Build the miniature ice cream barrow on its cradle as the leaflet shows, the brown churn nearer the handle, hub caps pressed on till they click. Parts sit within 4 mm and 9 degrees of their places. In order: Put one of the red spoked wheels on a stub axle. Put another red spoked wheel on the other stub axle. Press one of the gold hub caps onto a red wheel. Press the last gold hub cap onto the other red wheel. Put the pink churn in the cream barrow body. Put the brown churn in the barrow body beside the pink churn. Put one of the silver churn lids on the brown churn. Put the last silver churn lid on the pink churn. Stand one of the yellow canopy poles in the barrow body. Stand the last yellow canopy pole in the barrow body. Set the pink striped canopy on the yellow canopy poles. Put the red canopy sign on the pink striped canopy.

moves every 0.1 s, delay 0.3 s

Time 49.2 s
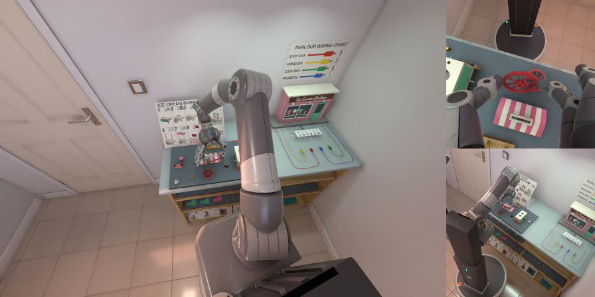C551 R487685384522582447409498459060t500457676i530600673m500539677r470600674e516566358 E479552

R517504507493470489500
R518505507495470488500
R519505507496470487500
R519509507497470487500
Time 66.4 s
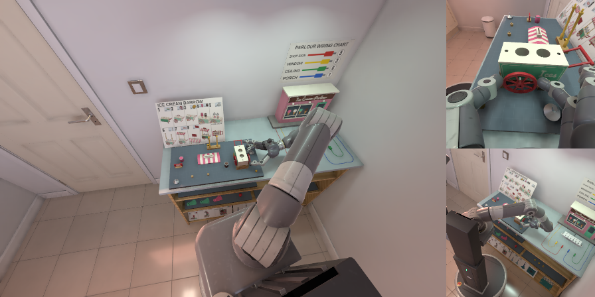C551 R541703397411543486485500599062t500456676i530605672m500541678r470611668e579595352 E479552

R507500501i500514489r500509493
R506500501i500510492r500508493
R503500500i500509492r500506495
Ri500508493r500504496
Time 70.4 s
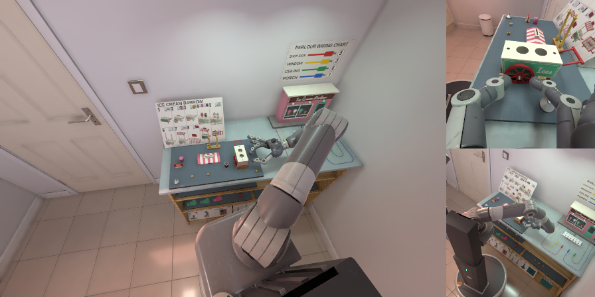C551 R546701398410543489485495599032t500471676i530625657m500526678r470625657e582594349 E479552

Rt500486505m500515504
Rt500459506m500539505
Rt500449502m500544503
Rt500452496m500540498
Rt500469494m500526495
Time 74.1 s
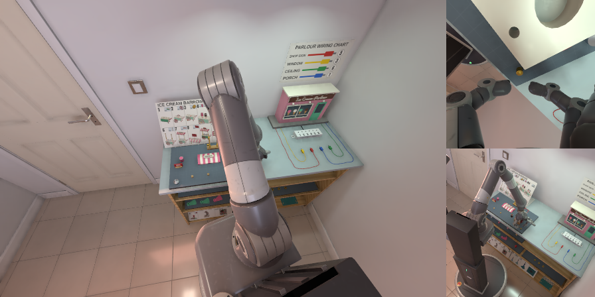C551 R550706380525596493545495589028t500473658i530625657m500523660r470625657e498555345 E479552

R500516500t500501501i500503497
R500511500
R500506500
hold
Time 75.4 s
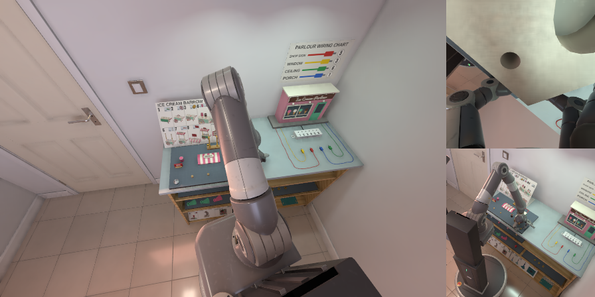C551 R550715380525596493545495589018t500478658i530624657m500519660r470624657e499561351 E479552

Rt500504500
Rt500500499m500498499
Rt500500499i500495504m500496498r500496504
Ri500493506r500494505
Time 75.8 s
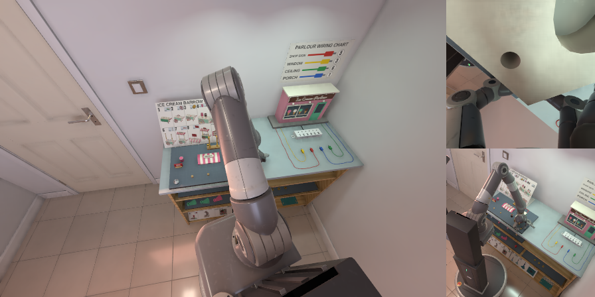C551 R550715380525596493545495589011t500481658i530625657m500515661r470624657e499561351 E479552

R500495500499499500500t500502499i500493506m500496498r500493506
R500487500499497499500i500494505r500493505
R498478503499490499500i500493505r500493505
R497472505499481499500r500494504
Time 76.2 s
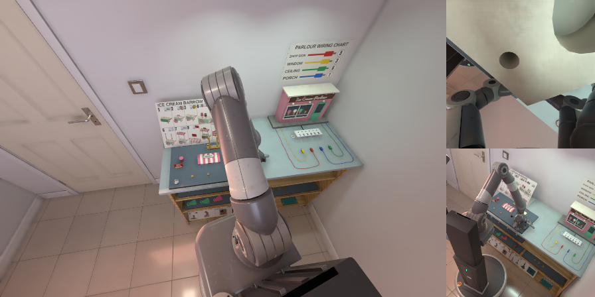C551 R550714380525596492545495589010t500480658i530620661m500514660r470620661e499561351 E479552

R498470507502476502500
R498473507505474507500
R500479505505478510500i500498501r500499501e548469479
R500487504504484510500e546480484
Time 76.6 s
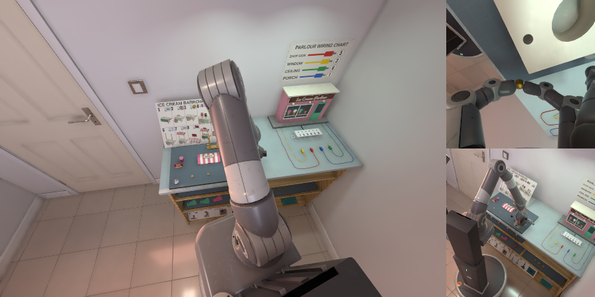C551 R549704381527596497525495597010t500481658i530612666m500513660r470612666e498554345 E479552

R499491505504488510500e545486487
R499492505504489510500e544489488
R500493504503490511500e544493489
R500495505503492512500e543497491
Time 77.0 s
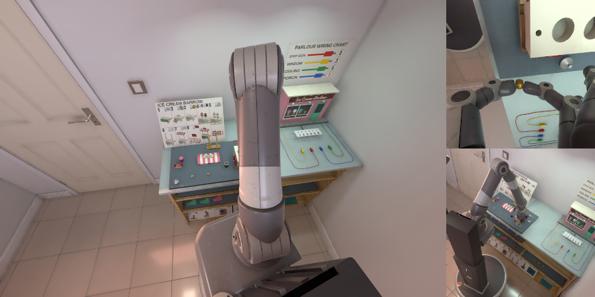C551 R548696384513599511496489599010t500481658i530610668m500513660r470611667e515542335 E479552

R500496506503493512500e541500493
R499496507503493512500e537503495
R499498507502492514500e536506498
R499502508502491518500e540514504
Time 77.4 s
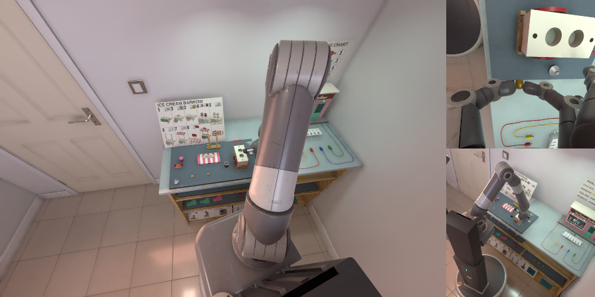C551 R547693386496598517484483597010t500481658i530610668m500513660r470611668e533538330 E479552

R499505511502490523500e548523509
R500508512501490527500
R500512511500491530500
R500514509498493531500
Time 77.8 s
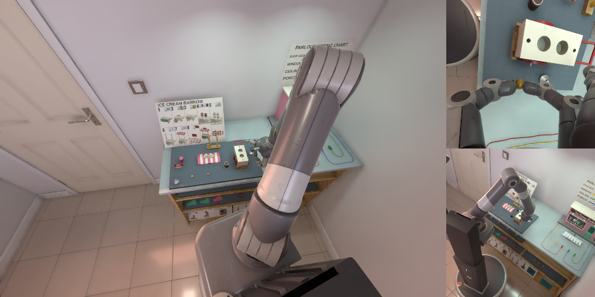C551 R547693390471594518475475594010t500481658i530610668m500513660r470611668e548541330 E479552

R501514508496495529500
R500515507494497528500
R499516506492498527500
R499517505490499526500
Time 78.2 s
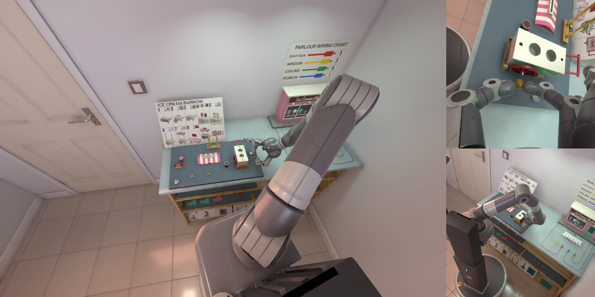C551 R545697394433574510475465590010t500481658i530610668m500513660r470611668e571559336 E479552

R497518505488500525500
R496518505487501523500
R492514504490501516500
R488508501494501509500
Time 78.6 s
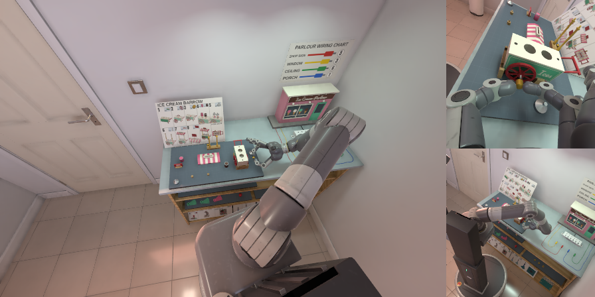C551 R545703396410544500485469594010t500481658i530610668m500513660r470611668e587587343 E479552

R490503499
hold
hold
R500500501500499501500
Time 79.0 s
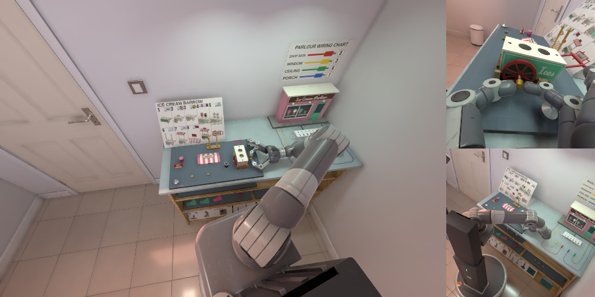C551 R541707397403524497491478597010t500481658i530610668m500513660r470611668e591609346 E479552

R498500501500498501500
R497500501500498501500
R497500500
R497500499
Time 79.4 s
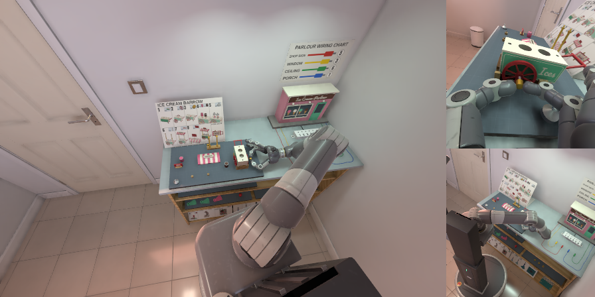C551 R541707398403523496490478597010t500481658i530610668m500513660r470611668e590610346 E479552

R496500499
hold
hold
hold
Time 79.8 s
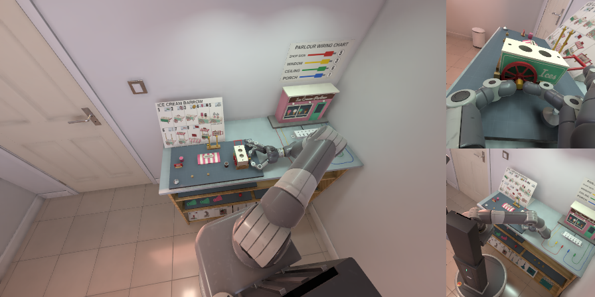C551 R540707397403523495489478597010t500481658i530610668m500513660r470611668e590611347 E479552

R498500499
R496500499
R496499500
R497499500
hold
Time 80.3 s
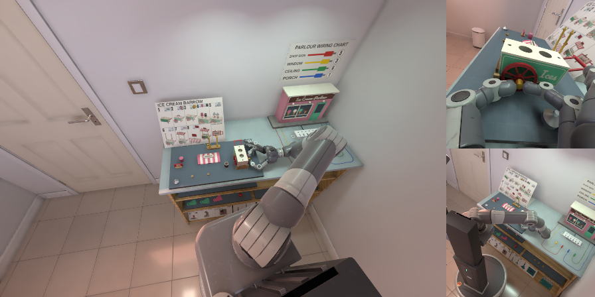C551 R539707397403523495489478597010t500481658i530610668m500513660r470611668e590611347 E479552

hold
Rm500498500
R499500500t500501500m500499500
R500500500t500499500m500501500
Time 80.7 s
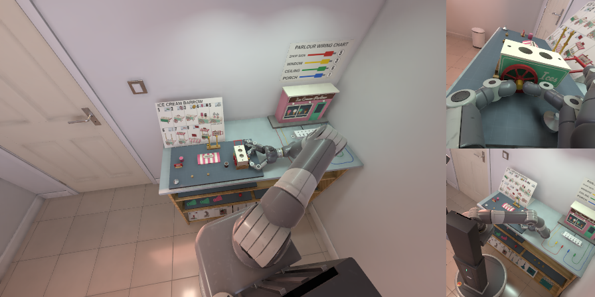C551 R538707397403523495489478597009t500481658i530610668m500513660r470611668e589610347 E479552

R500500500t500498500m500502500
R500500500t500496500m500503500
R502499500t500495500m500505500
R510496501t500493500i500507495m500508500r500507495
R517490502t500497500i500510493r500510493
R515471503i500510493r500510492
R507453502500498499500i500508494r500507494
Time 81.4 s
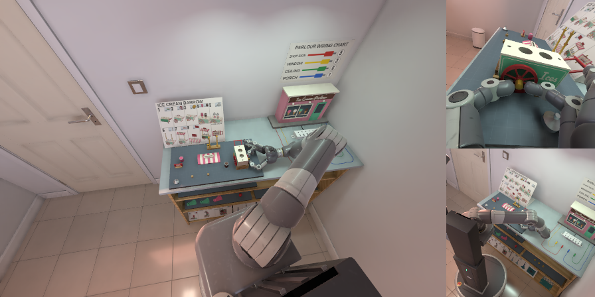C551 R538707397403523495489478597016t500477658i530610668m500517660r470611668e590610347 E479552

R497445504503491496500i500505496
R487448507505484493500r500505496
R474458513506479491500
R464469518508477490500i500501499e460478523
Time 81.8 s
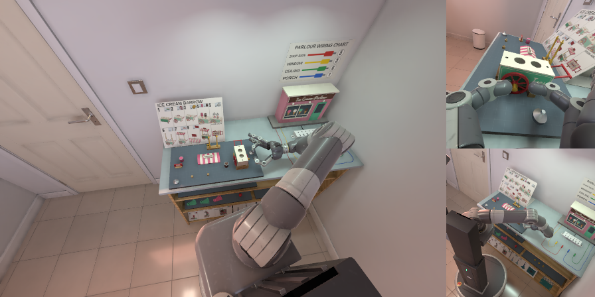C551 R544695398403524494489478597026t500474658i530621660m500523660r470620661e590601344 E479552

R459480520509475490500
R457486520510475489500
R457491520511475489500
R457493519511475489500
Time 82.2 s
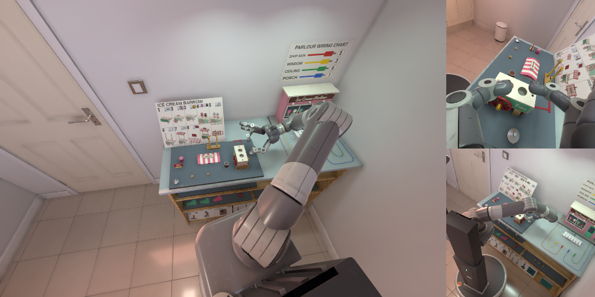C551 R534676403412538471459472587026t500474658i530624658m500523660r470624658e578586350 E479552

R458496518512476489500
R458497518513476489500
R458499517514476490500
R457501518514476490500
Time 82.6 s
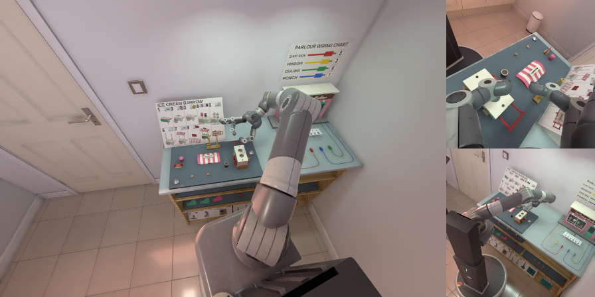C551 R516672411437558449425471559026t500474658i530624657m500523660r470625657e558584361 E479552

R456503518515477491500
R455506517515478492500
R455510517516479492500
R457518518516480493500
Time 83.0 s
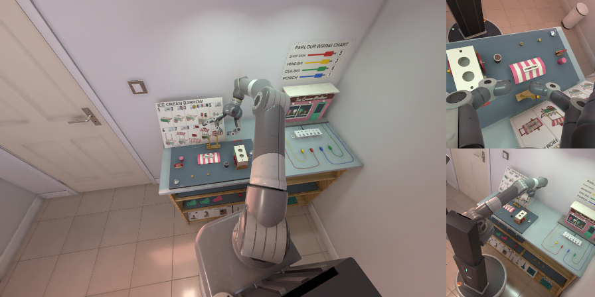C551 R498672420468577444405476522026t500474658i530624657m500523660r470625657e535585367 E479552

R465531514515483494500
R475544510513486496500
R488551505508492498500
R497552502
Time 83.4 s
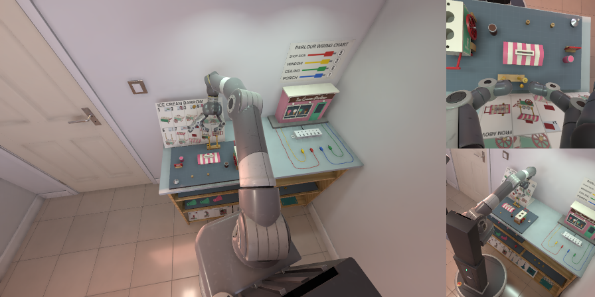C551 R479677428495590457402487485026t500474658i530624657m500523660r470625657e515587368 E479552

R501543501501500501500
R502528500501500501500
R501513499
R501504499
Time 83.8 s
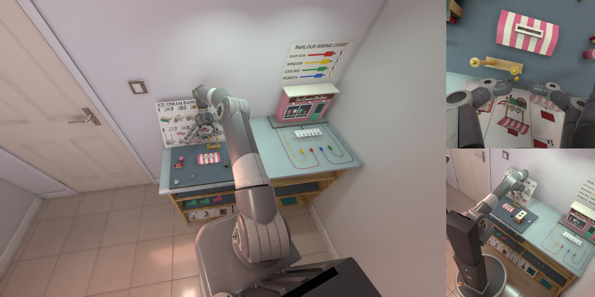C551 R472698431504594468405494471026t500474658i530624657m500523660r470625657e507596369 E479552

hold
hold
R500505501
R500510501
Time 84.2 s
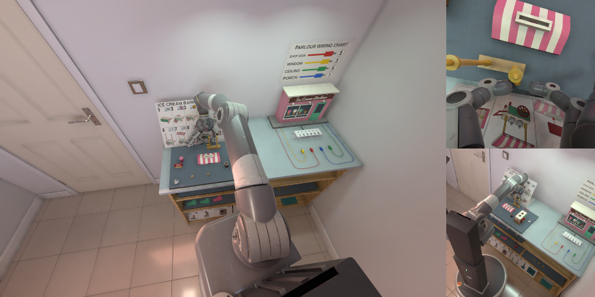C551 R473706431504595468405494471026t500474658i530624657m500523660r470625657e507600370 E479552

R501515500
R501517500
R500515500
R499510500
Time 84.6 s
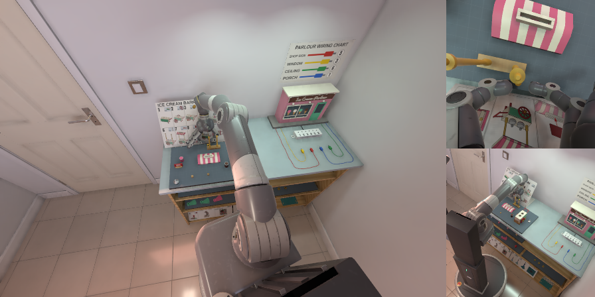C551 R473708431504595468405494471026t500474658i530624657m500523660r470625657e507602371 E479552

R500505499
hold
hold
Rt500505501m500495500
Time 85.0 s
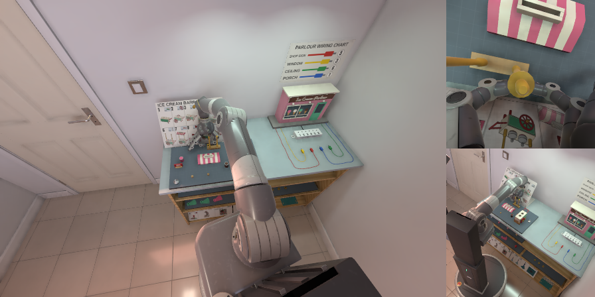C551 R473714431504595468405494471026t500474658i530624657m500523660r470625657e506606371 E479552

hold
Rt500504500m500495500
R499501500t500504500m500495500
Rm500495500
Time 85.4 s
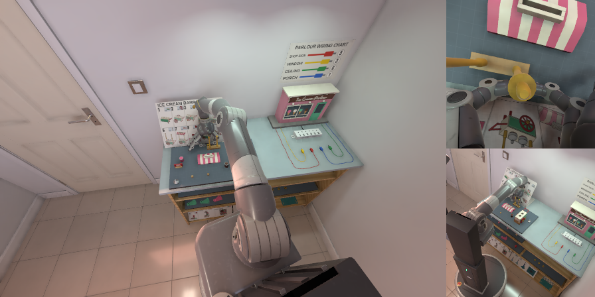C551 R473714431504595469405494471022t500476658i530624657m500521660r470625657e506606371 E479552

Rt500503500m500495500
Rt500504500
Rt500501500m500499500
Rt500501499i500498502m500497498r500498501
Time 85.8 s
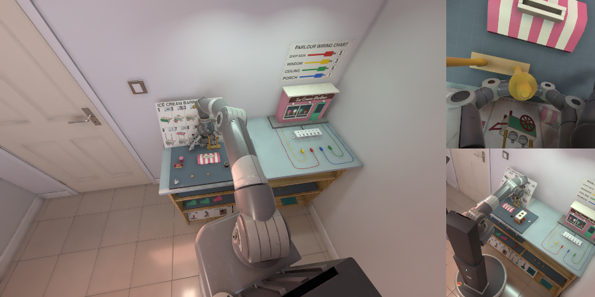C551 R473714431504595469405494471012t500480658i530624657m500515660r470625657e506606371 E479552

Ri500493506r500496504
R499497499t500502499i500493506m500496498r500493506
R499490499i500494505r500492506
R495480498i500495504
R485472494i500496503r500495503
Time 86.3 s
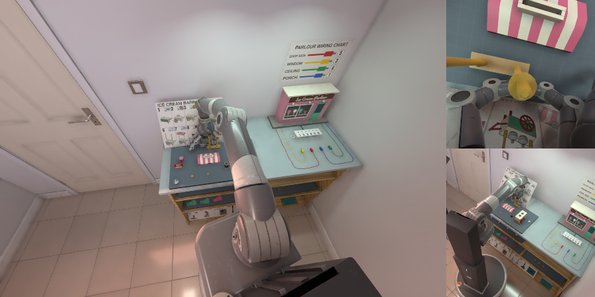C551 R473714431504595469405494471010t500480658i530622659m500514660r470622659e506606371 E479552

R471474489r500496503
R459484484
R453494481500503500500i500498501m500497499
R451500481500509500500
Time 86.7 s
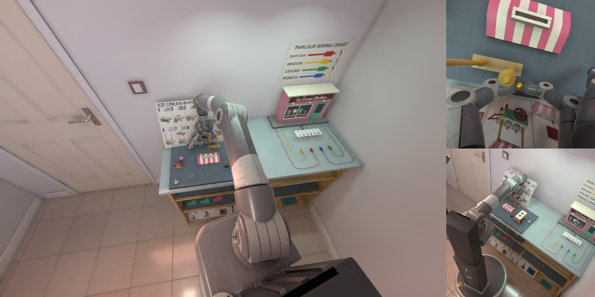C551 R469707429503595469405494471009t500480658i530615665m500513660r470614665e505600370 E479552

R456508483499513500500i500497502
R465519485499514500500
R477524490500510500500e495515501
R490521496500505501500e500514502
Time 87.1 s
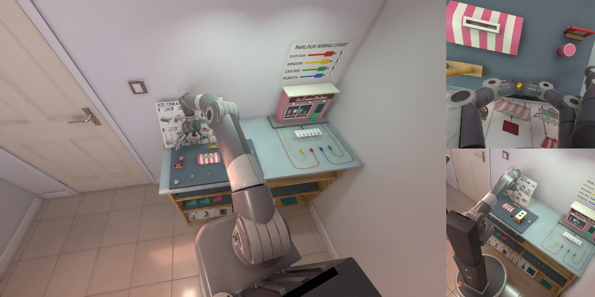C551 R450703422502595469403494477009t500480658i530612667m500513660r470611667e497597367 E479552

R498513500
R500505500
R500501500
hold
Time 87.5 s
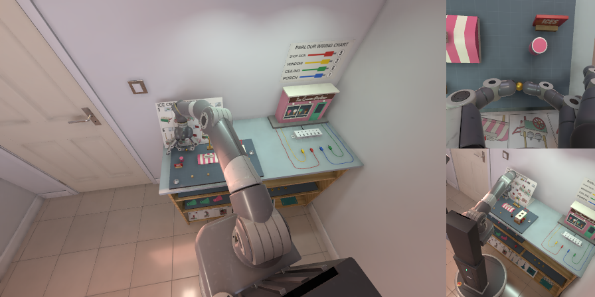C551 R439711417498595468400495492009t500480658i530611668m500513660r470611667e492603367 E479552

hold
hold
R500503500501500499500
R500505500501500498500
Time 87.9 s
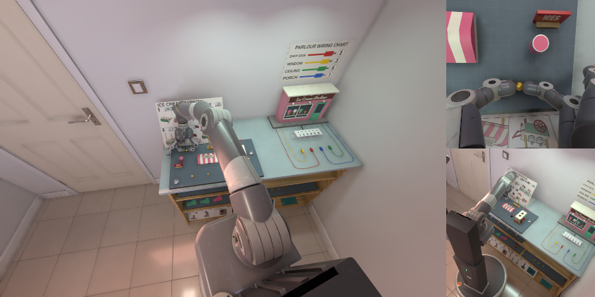C551 R438712418497595468401494492009t500480658i530610668m500513660r470611668e492604367 E479552

R499505500501500498500
R500503500
hold
hold
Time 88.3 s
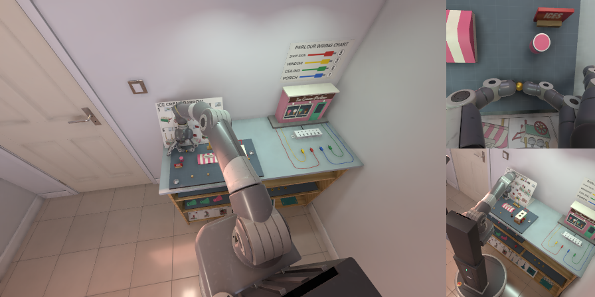C551 R438714418498595469400495492009t500480658i530610668m500513660r470612667e491605367 E479552

hold
Rt500501499m500498499
Rm500499500r500499500
R500500500t500499500m500501500r500500501
Rt500498500m500502500
R500499500t500496500m500504500r500499501
R500497500t500495500m500505500r500501499
R500490500501500500500t500495500i500507495m500508500r500502498
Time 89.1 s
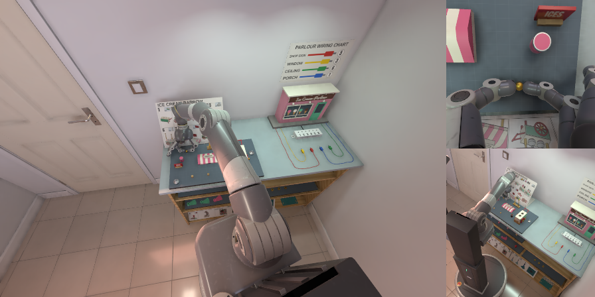C551 R438714418499595469400496492010t500480658i530610668m500514660r470614666e491605367 E479552

R501484499504502500500t500497500i500510492r500508493
R501485499510504501500i500511492r500509493
R501490499516506502500i500508494r500507494
R501493498518508502500i500505496r500504497e515454490
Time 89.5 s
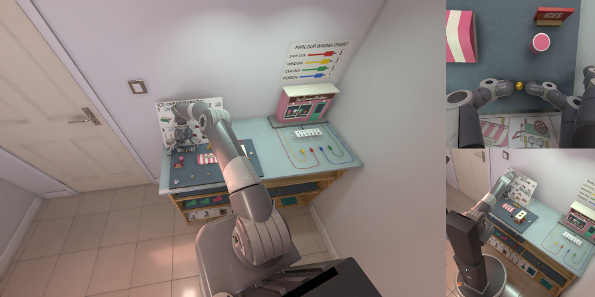C551 R438712418499595470400496492020t500476658i530612667m500519660r470614665e491603367 E479552

R500493498520508501500e507456485
R500494498523508501500r500504496
R499494498523509500500i500501499r500502498
R499494498520508500500
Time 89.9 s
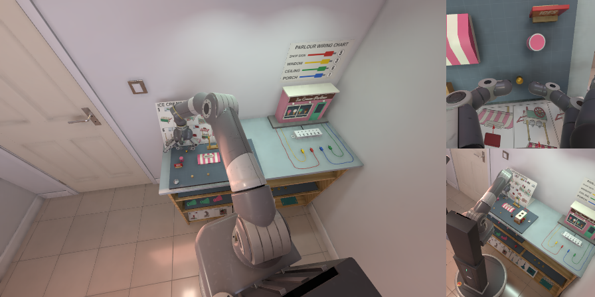C551 R439708418496599490400496500026t500474658i530624658m500523660r470622660e497585363 E479552

R499495500518506499500r500503497
R500496501517506498500i500502498
R500499502513505498500e462495471
R499503502509503498500
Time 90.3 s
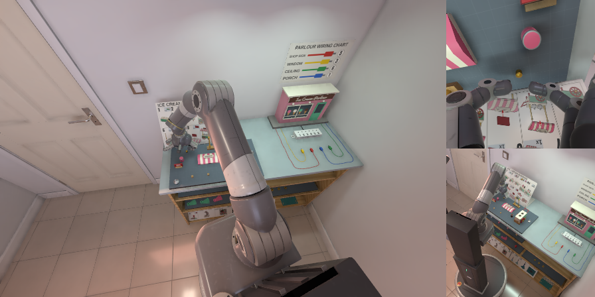C551 R438706418496597523401493512026t500474658i530623659m500523660r470622659e490568352 E479552

R501504503i500503497
R500501501502500499500
R500500500
hold
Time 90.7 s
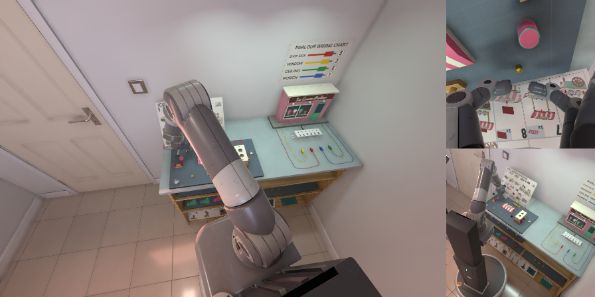C551 R439705419500591541402492518026t500474658i530623659m500523660r470622659e474565341 E479552

hold
R500504501
R500509500
R500514500
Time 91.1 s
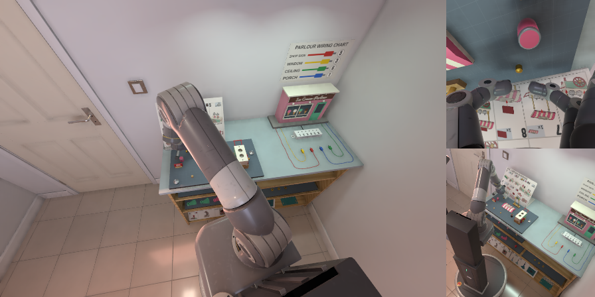C551 R439706419501590543402493517026t500474658i530622659m500523660r470622659e472565339 E479552

R500517500
R500515500
R499511500
R500505500
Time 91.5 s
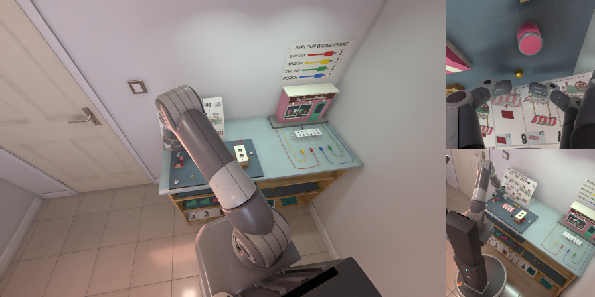C551 R439709419501590543402493517026t500474658i530622659m500523660r470622659e470568340 E479552

hold
hold
Rt500505501i500502498m500495500r500502498
hold
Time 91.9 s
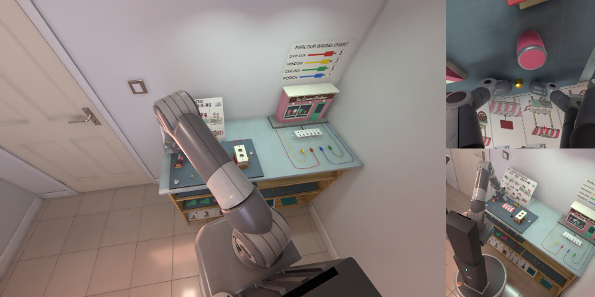C551 R438714419501590543402493517026t500474657i530622659m500523660r470622659e468571340 E479552

Rm500495500
Rt500504500m500495500
Rm500495500
Rt500504500m500495500
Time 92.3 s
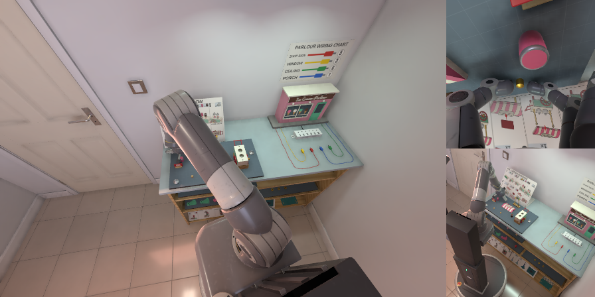C551 R438714419501590543402493517019t500477658i530622660m500519660r470622660e468571341 E479552

Rt500504500
Rt500504500m500499500
Rt500501499i500502498m500497498r500502498
Ri500499500m500496498r500499500
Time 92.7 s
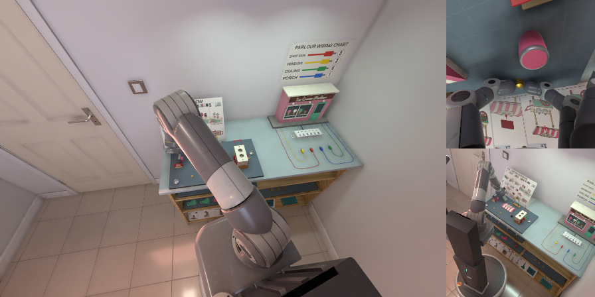C551 R439714419501590543402493517010t500480658i530621660m500514661r470621660e468571340 E479552

R499498500t500501499i500498502m500495498r500498502
R500489500499498501500t500502499i500498501r500499501
R504479500497495501500r500500499
R508472499493491502500
R509468499490487503500i500503498r500499501e557477519
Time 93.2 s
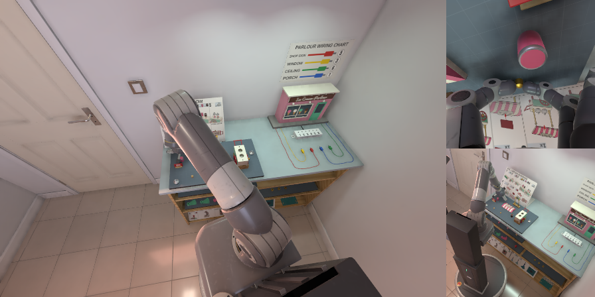C551 R438713419501591542402493517009t500481658i530617664m500513660r470617664e468571340 E479552

R511467500489486502500r500494504e556481516
R510470498489485502500e553488515
R510472498489485502500i500502498r500497502
R513474498487484501500r500499501
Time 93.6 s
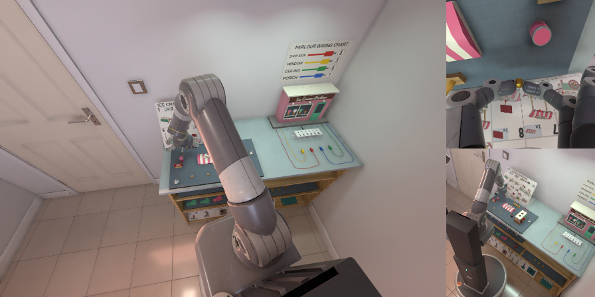C551 R441701418493594532400491502009t500481658i530614666m500513660r470617663e485562345 E479552

R520476496485481500500
R526478494483479499500
R530482492482477497500
R532487490481475495500
